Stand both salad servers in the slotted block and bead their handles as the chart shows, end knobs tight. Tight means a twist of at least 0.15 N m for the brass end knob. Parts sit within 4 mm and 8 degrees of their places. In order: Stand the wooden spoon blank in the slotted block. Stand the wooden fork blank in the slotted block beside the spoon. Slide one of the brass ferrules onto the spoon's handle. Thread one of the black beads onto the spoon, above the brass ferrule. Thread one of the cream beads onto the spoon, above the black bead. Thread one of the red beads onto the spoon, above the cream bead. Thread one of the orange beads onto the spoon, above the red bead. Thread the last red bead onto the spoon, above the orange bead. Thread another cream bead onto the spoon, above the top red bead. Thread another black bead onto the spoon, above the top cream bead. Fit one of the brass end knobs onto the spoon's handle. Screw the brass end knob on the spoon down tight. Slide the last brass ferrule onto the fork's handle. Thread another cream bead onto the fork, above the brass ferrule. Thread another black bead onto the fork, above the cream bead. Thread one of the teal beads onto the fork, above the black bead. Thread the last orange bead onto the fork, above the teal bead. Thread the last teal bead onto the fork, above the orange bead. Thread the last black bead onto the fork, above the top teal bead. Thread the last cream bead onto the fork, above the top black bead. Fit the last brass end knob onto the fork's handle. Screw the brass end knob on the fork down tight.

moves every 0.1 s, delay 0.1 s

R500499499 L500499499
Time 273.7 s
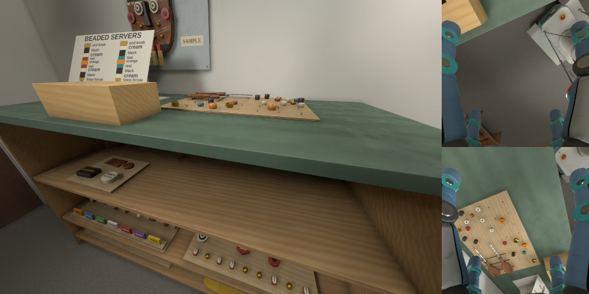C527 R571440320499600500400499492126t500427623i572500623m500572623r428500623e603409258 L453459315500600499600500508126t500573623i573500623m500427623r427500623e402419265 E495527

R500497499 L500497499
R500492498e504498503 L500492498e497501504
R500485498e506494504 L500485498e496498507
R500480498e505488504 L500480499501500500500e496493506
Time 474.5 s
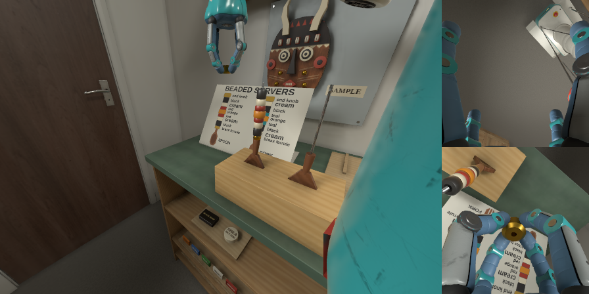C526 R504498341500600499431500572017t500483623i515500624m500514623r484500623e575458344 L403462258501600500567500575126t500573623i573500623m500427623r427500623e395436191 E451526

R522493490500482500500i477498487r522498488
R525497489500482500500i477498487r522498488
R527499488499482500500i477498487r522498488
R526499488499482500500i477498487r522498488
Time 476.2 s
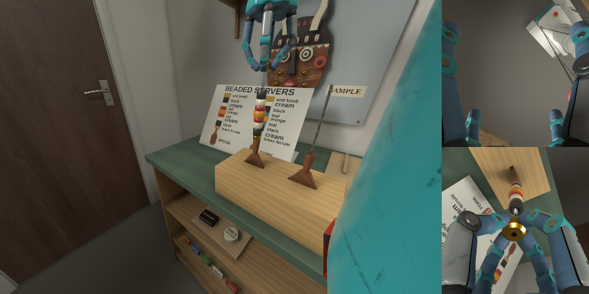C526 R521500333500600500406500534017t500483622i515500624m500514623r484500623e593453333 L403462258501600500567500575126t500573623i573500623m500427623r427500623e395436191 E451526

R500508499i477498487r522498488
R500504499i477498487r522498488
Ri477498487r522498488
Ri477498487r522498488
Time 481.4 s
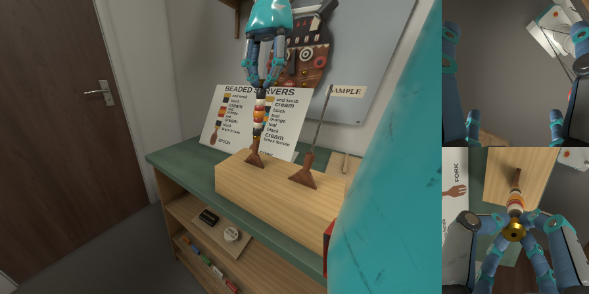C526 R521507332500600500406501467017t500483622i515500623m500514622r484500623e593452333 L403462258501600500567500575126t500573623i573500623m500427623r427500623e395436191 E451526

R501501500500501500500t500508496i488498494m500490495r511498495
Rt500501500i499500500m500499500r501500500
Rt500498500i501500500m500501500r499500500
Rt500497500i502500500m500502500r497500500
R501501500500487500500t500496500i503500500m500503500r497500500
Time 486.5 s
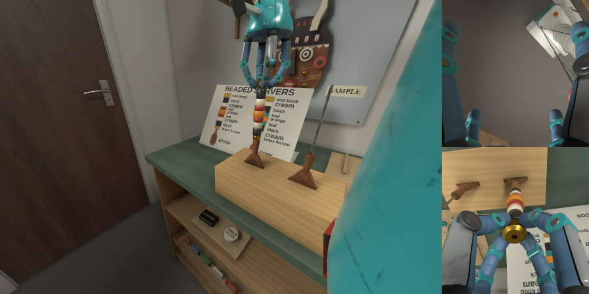C526 R521507332501600500513500599018t500484622i515500622m500515622r484500622e593454334 L403462258501600500567500575126t500573623i573500623m500427623r427500623e395437191 E451526

R500498499501556501500
R501498499501556500500
R501498500501556500500
R500498500501556500500
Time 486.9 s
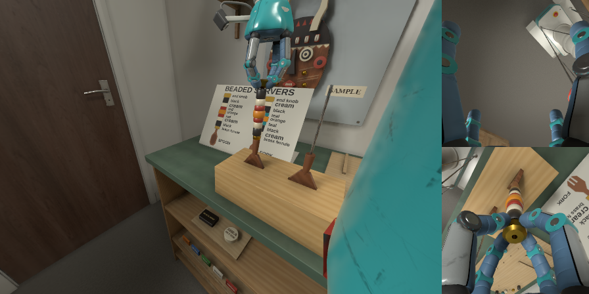C526 R521507332500600500582500557018t500484622i515500622m500515622r484500622e593454334 L403462258501600500567500575126t500573623i573500623m500427623r427500623e395437191 E451526

R500498499501556500500
R501499499501556500500
R501499499501556500500e501496498
R501498499501556500500
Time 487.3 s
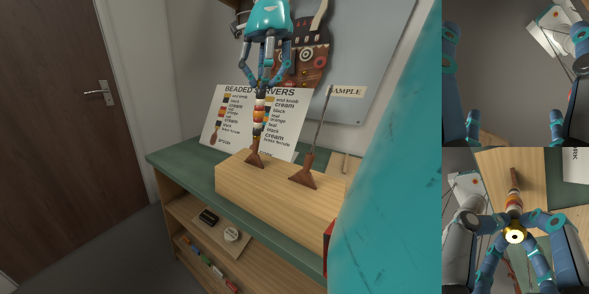C526 R521507332501600500598499478018t500484622i515500622m500515622r484500622e593454334 L403462258501600500567500575126t500573623i573500623m500427623r427500623e395437191 E451526

R500497499501556501500
R500498500501556500500
R501499500501556500500
R501499499501556500500
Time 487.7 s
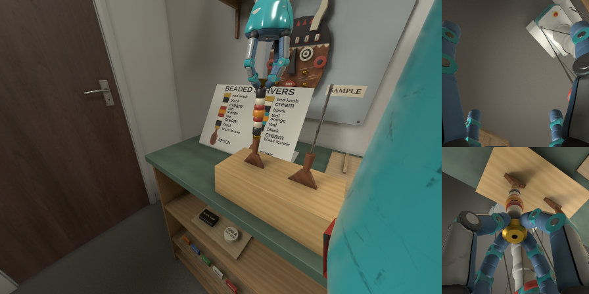C526 R521507332500600500549500413018t500484622i515500622m500515622r484500622e593453333 L403462258501600500567500575126t500573623i573500623m500427623r427500623e395436191 E451526

R501498499501556500500
R500498499500556500500
R500498500500556501500
R500498499501556500500
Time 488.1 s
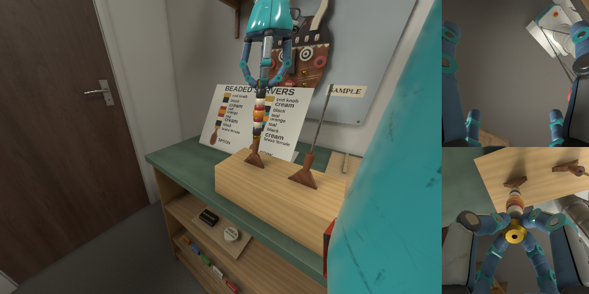C526 R521507332501600500468500405018t500484622i515500622m500515622r484500622e593453333 L403462258501600500567500575126t500573623i573500623m500427623r427500623e395436191 E451526

R501498499501556500500
R501498499501552500500
R501498500500533500500i481499489r518499490
R500498500500512500500i481499489r518499490
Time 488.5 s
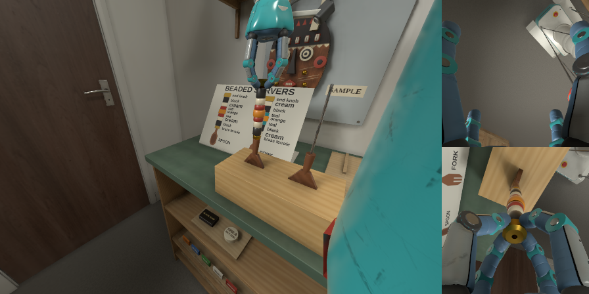C526 R521507332500600500409500458018t500484622i515500622m500515622r484500622e594453333 L403462258501600500567500575126t500573623i573500623m500427623r427500623e395436191 E451526

Ri481499489r518499490
Ri481499489r518499490
R501498499t500509496i486499493m500486493r514499493
Rt500503499i495500498m500495498r505500498
R501498499500501500500t500499500i501500500m500501500r499500500
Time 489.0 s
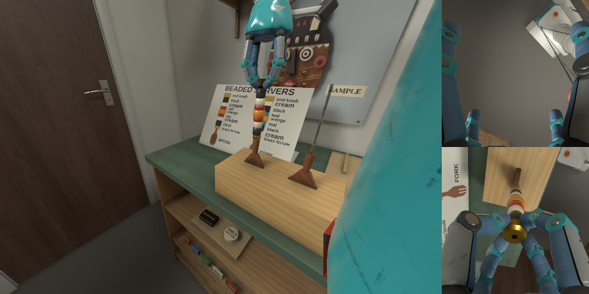C526 R521507332500600500405500467018t500484622i515500623m500515622r484500622e593453333 L403462258501600500567500575126t500573623i573500623m500427623r427500623e395436191 E451526

Rt500498500i502500500m500502500r498500500
R500498499500496500500t500497500i503500500m500503500r497500500
R500498499500476500500
R501499499499456500500
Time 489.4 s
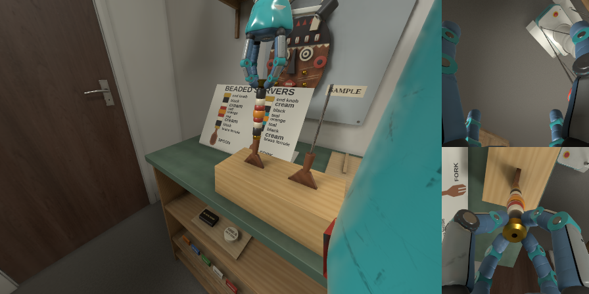C526 R521507332500600500408500462024t500481622i518500623m500518623r481500623e593453333 L403462258501600500567500575126t500573623i573500623m500427623r427500623e395436191 E451526

R501500500499446500500i503500500m500502500r499500500
R501499500500444500500m500502500r499500500
R500499499500444500500
R500499499499444500500t500499500m500502500r499500500
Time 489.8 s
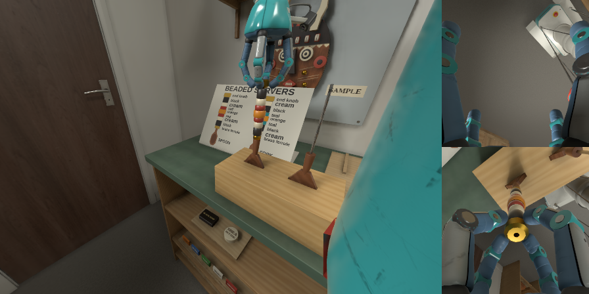C526 R521507332500600500462500407026t500480622i521500623m500520623r480500623e593453333 L403462258501600500567500575126t500573623i573500623m500427623r427500623e395436191 E451526

R501499500499444500500t500498500i501500500r499500500
R501498500500444500500e500497499
R501498499500444500500i501500500r499500500
R500499499499444500500
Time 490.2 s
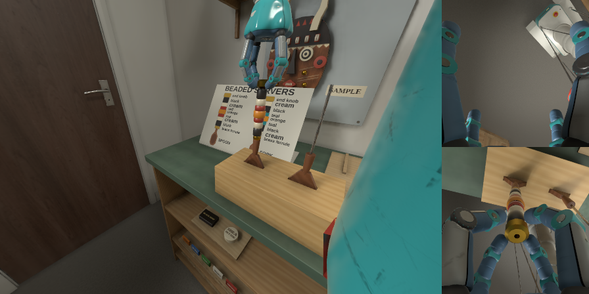C526 R521507332500600500543500410030t500478622i522500623m500522623r479500623e593454333 L403462258501600500567500575126t500573623i573500623m500427623r427500623e395437191 E451526

R501499499499444500500
R501499500500444500500
R501499500500444500500
R500499499499444500500
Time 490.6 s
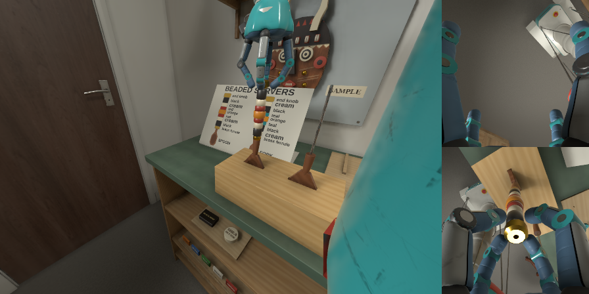C526 R521507332500600500596500472030t500478622i522500623m500522623r478500623e594454333 L403462258501600500567500575126t500573623i573500623m500427623r427500623e395437191 E451526

R500498499499444500500
R501498500500445500500
R501499500500445500500
R501499499499444500500
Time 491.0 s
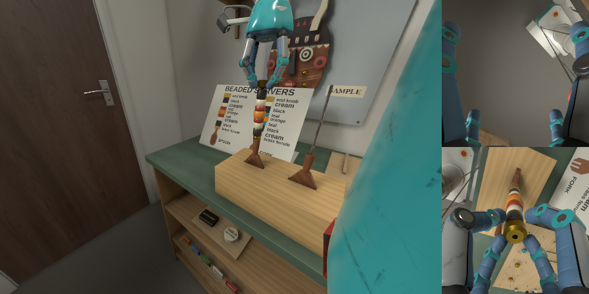C526 R521507333500600500580500560030t500478622i522500623m500522623r478500623e594454334 L403462258501600500567500575126t500573623i573500623m500427623r427500623e395437191 E451526

R500499499499444500500
R500499500499444500500
R501499500500444500500e499498499
R501498499500444500500
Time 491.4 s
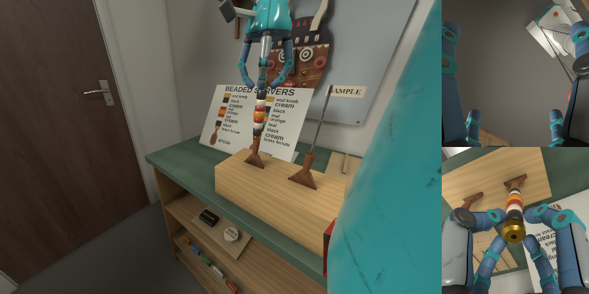C526 R521507333500600500519500598030t500478622i522500623m500522623r478500623e594454334 L403462258501600500567500575126t500573623i573500623m500427623r427500623e395437191 E451526

R500498499500444500500
R500499499499444499500
R501499500499444499500
R501499500499444500500
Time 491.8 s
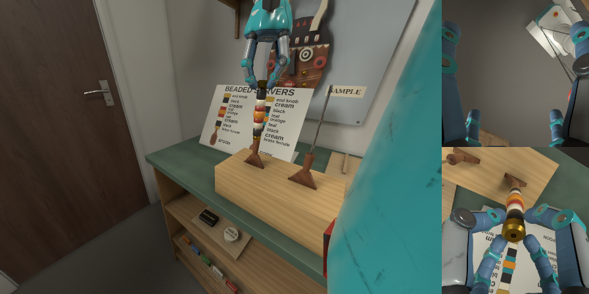C526 R521507332501600500440500580030t500478622i522500623m500522623r478500623e593454334 L403462258501600500567500575126t500573623i573500623m500427623r427500623e395437191 E451526

R501499499499444500500
R501499499500448500500
R500499500500467500500
R500498500500487500500
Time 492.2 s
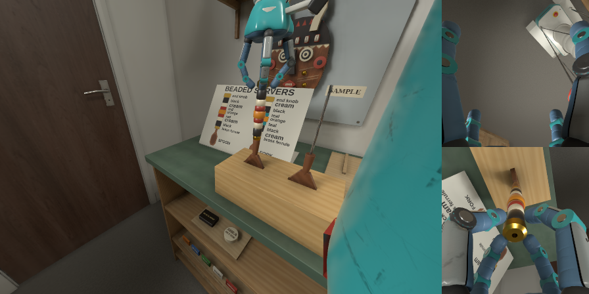C526 R521507332500600500401500516030t500478622i522500623m500522623r478500623e594454334 L403462258501600500567500575126t500573623i573500623m500427623r427500623e395437191 E451526

hold
R501499499
Rt500503500i496500500m500497500r503500500
R501499499500501500500i495500500m500496500r504500500
Rt500503500
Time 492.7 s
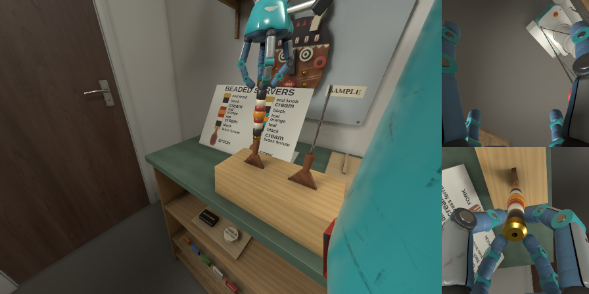C526 R521507332500600500401500511026t500480622i520500623m500520623r480500623e593454334 L403462258501600500567500575126t500573623i573500623m500427623r427500623e395437191 E451526

Rt500503501i495500500m500496501r504500501
R500499500500504500500t500504501i495500500m500496501r504500501
R500499500500523500500t500499500i500500499m500495500r499500500
R500499500501544500500t500503498i494500497m500494497r506500497
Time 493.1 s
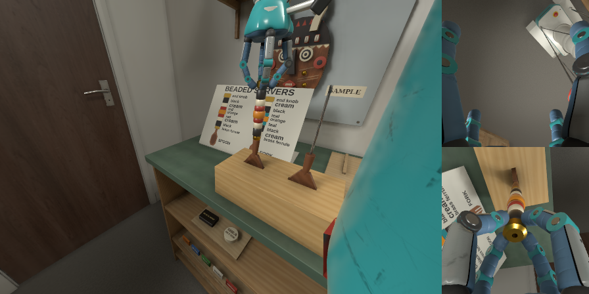C526 R521507333500600500402500518022t500482624i517500624m500518624r482500624e593454334 L403462258501600500567500575126t500573623i573500623m500427623r427500623e395437191 E451526

R501499499501554500500t500509495i486500493m500487492r514500492
R501499499501555500500t500515492i480500489m500482489r521500488e501496498
R501499499501556501500
R500498499501556501500
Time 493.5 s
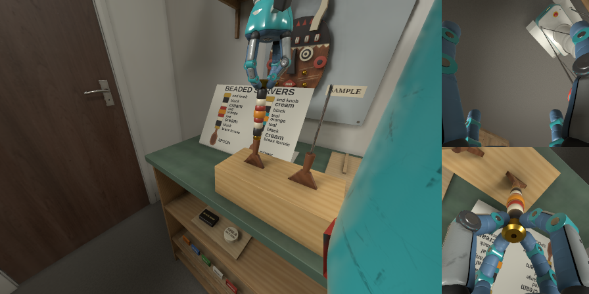C526 R521507332501600500443500582018t500483622i515500622m500514622r484500622e593454334 L402462258501600500567500575126t500573623i573500623m500427623r427500623e395436191 E451526

R501498500500556500500m500483490
R501498500500556500500
R500498499501556500500
R500498499501557500500
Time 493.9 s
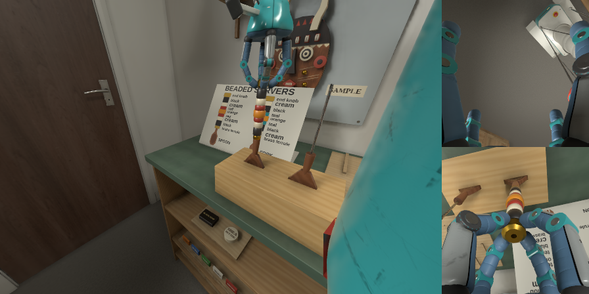C526 R521507332501600500532500595018t500483622i515500622m500514622r484500622e593453334 L403462258501600500567500575126t500573623i573500623m500427623r427500623e395436191 E451526

R501498499501556500500
R501498500501556501500
R500498499501556501500
R500498499501556500500
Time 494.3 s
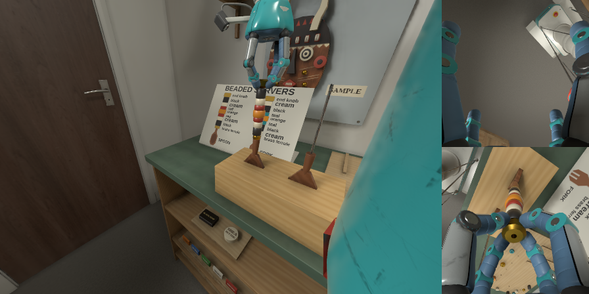C526 R521507332500600500587500549018t500483622i515500622m500514622r484500622e594453333 L403462258501600500567500575126t500573623i573500623m500427623r427500623e395436191 E451526

R501498499501556500500
R501498500501556500500
R500498499501556500500i482499490r519499489
R500498499501557500500i482499490r519499489
